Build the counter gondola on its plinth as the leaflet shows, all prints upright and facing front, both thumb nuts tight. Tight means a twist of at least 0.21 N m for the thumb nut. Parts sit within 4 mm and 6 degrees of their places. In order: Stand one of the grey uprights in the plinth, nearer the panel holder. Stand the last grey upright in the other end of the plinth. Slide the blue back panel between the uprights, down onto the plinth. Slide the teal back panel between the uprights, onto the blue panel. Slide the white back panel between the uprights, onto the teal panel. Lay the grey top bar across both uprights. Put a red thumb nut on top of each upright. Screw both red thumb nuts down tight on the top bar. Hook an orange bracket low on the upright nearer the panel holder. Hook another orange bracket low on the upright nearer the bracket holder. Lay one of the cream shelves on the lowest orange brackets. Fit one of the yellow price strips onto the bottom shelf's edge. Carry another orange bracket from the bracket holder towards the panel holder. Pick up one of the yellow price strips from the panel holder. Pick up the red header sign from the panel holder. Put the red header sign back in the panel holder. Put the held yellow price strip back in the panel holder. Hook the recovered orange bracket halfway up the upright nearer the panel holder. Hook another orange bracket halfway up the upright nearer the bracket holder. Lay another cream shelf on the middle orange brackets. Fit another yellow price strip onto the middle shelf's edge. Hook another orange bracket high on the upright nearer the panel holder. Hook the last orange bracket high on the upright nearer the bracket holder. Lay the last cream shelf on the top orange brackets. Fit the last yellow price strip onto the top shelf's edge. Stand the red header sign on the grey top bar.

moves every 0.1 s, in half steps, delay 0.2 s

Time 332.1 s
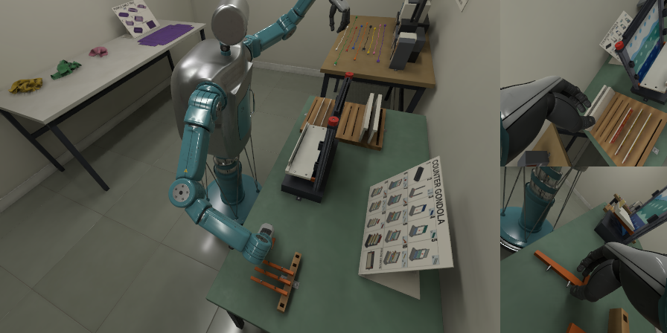C547 R503715344501600501540499592030t516524624i524569626m507569625e441649359 L598594549500600500429500570018t515469624i524437626m506437625e543601587

hold
hold
Rt499504500i500496500m500497500
Rt500506500i500494500m500495500
Ri500494500m500495500
Rt500505500i500494500m500495500
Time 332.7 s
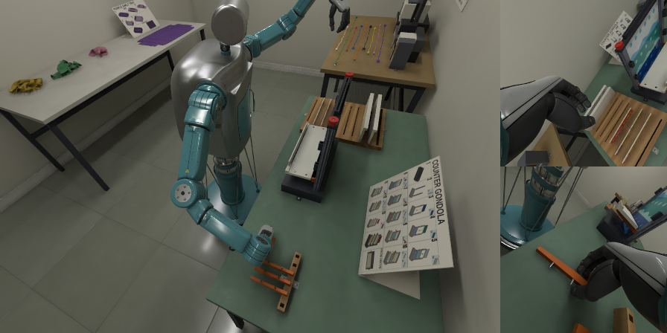C547 R503715344501600501540499592025t515526625i524566626m507567625e442650359 L598594549500600500429500570018t515469624i524437626m506437625e543601587

Rt500504500i500494500m500495500
Rt500504500i500494500m500495500
Rt500505500i500493500m500495500
Rt499500500i499499500m500495500
Rt500505498i499496498m499498499
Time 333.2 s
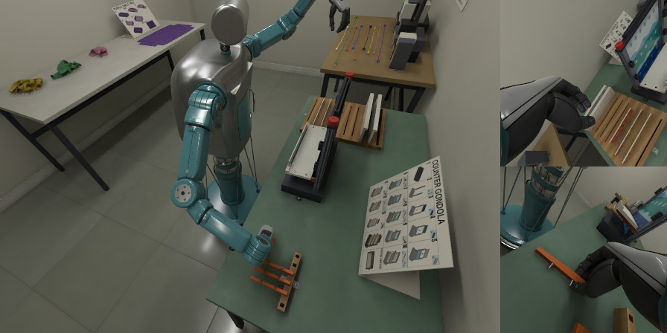C547 R503715344501600501540499592013t515531625i525558627m507559626e442650359 L598594549500600500429500570018t515469624i524437626m506437625e543601587

Rt501512496i498493497m499496497
Rt502520493i498490496m499494496
Rt502521493m500492496
Rt502519494
Ri498490497
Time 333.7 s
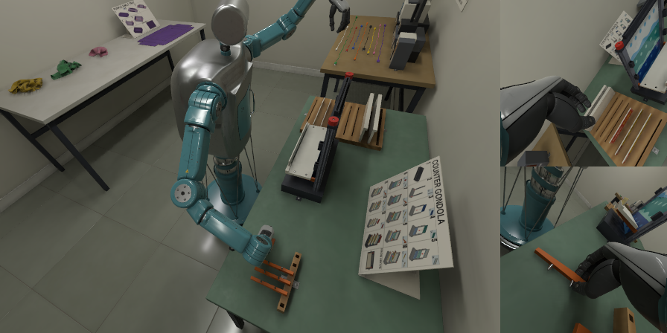C547 R503715344501600501540499592011t515532624i524558626m507558625e442650359 L598594549500600500429500570018t515469624i524437626m506437625e543601587

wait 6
R500498500
R500488500
R500474500
R500456500
R500444500
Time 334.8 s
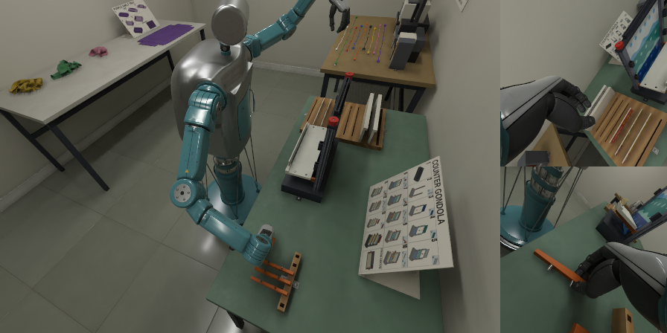C547 R503712344501600501540499591011t515532624i524558626m507558625e441649359 L598594549500600500429500570018t515469624i524437626m506437625e543601587

R493438506500504500500
R487438512502510501500
R473440526502520501500
R459442540500528500500
R440454556500534500500
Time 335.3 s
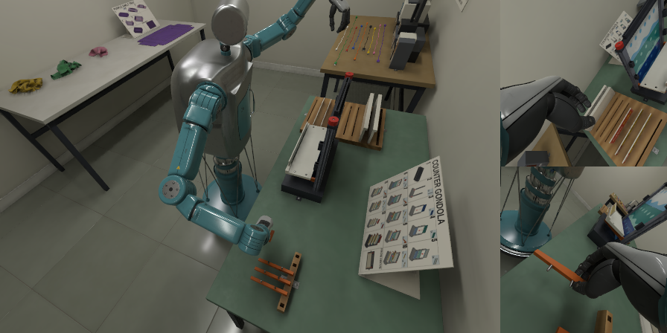C547 R500697346501600501547499588011t515532624i524558626m507558625e431643358 L598594549500600500429500570018t515469624i524437626m506437625e543601587

R428468565502536501500
R423478567502536501500
R428484565502532501500
R441488554502528501500
R454490542500522500500
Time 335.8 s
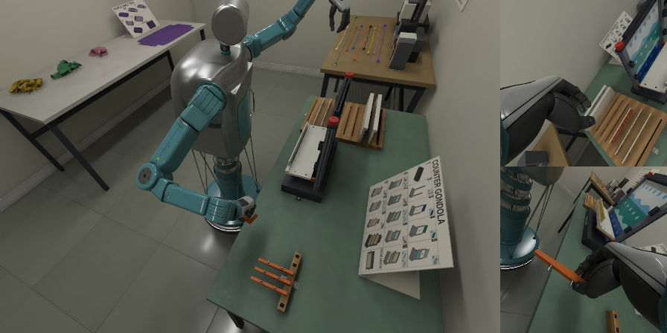C547 R481688362501600500573499569011t515532624i524558626m507558625e406647379 L598594549500600500429500570018t515469624i524437626m506437625e543601587

R468494528500514500500
R480496518502508501500
R493498508
hold
hold
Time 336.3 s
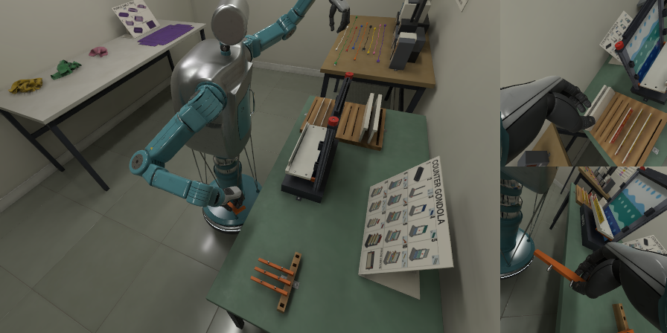C547 R473687369501600500581499559011t515532624i524558626m507558625e398647392 L598594549500600500429500570018t515469624i524437626m506437625e543601587

R500500500
hold
B500501500
B501505502
B502511505
B503517507
B504523509
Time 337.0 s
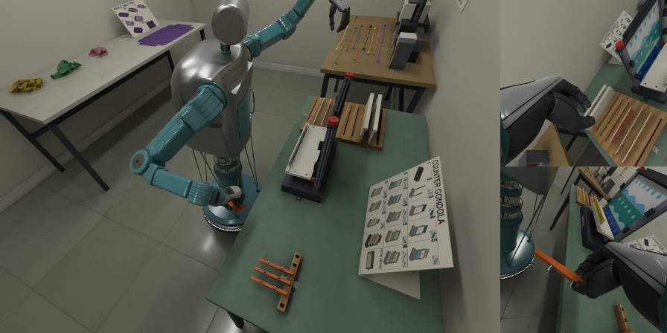C547 R475687371501600501580499560011t515532624i524558626m507558625e400647393 L598594552500600500429500570018t515469624i524437626m506437625e543601590

B505529511
B506534513
B506538514
B507543516
B508547519
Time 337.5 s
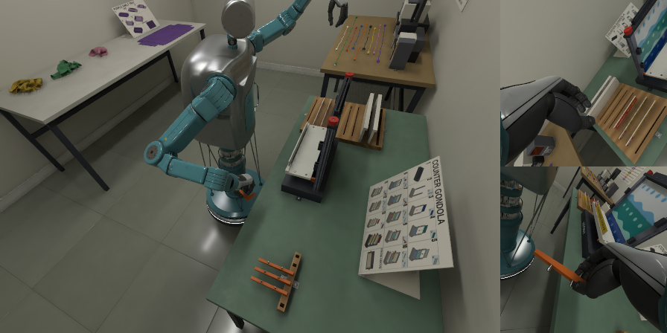C547 R489687391501600501577499564011t515532624i524558626m507558625e411647407 L603594577500600500425500566018t515469624i524437626m506437625e545601610

B508552520
B508556521
B509559523
B510561524
B510564525
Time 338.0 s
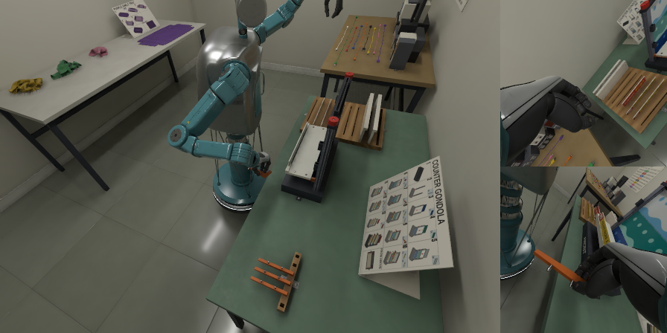C547 R506687419501600501572499569011t515532624i524558626m507558625e429647431 L606594614500600500420500560018t515469624i524437626m506437625e546601644

B510567526
B510569527
B511570527
B511570527
B511570527
